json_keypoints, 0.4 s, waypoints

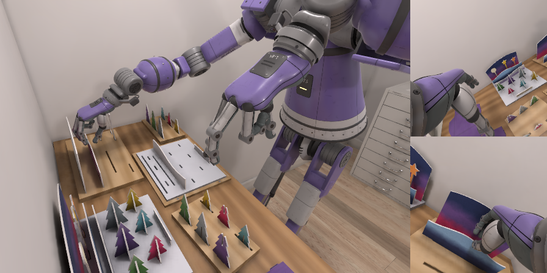R 631 -310 917, 24 -1 -97, 97 -2 24, 13, tips 15 33 124, 23 61 125, 7 61 125, -10 40 66. L 462 202 1136, 0 0 -100, -100 0 0, 96, tips 15 12 123, 23 -106 124, 6 -106 125, -10 -41 66. Base. Camera 688 436 1337, -47 -71 -52, -84 54 3
{"right": {"points": [601.8, -309.2, 1033.7, 615.0, -309.5, 913.3, 647.0, -310.0, 921.4], "thumb": [14.6, 32.9, 124.2], "index": [23.4, 61.2, 125.2], "middle": [6.6, 60.7, 125.3], "ring": [-9.8, 40.4, 66.2]}, "left": {"points": [461.7, 202.1, 1256.3, 403.6, 202.0, 1136.3, 519.6, 202.0, 1136.2], "thumb": [15.1, 12.3, 123.0], "index": [23.2, -105.6, 124.3], "middle": [5.9, -106.2, 125.3], "ring": [-10.2, -40.7, 66.0]}, "base": [0.0, 0.0, 0.000]}

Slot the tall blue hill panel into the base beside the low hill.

{"right": {"points": [601.2, -308.7, 1010.7, 614.1, -309.1, 890.3, 646.3, -309.6, 898.3], "thumb": [14.3, 32.7, 124.2], "middle": [6.1, 60.3, 125.3], "ring": [-9.8, 40.4, 65.9]}, "left": {"points": [461.8, 202.1, 1256.0, 403.7, 202.0, 1136.0, 519.7, 202.1, 1135.9], "thumb": [15.1, 12.0, 123.1], "index": [22.6, -105.7, 124.2], "middle": [5.5, -106.2, 125.3], "ring": [-10.2, -40.7, 65.9]}, "base": [-0.2, 0.1, 0.000]}
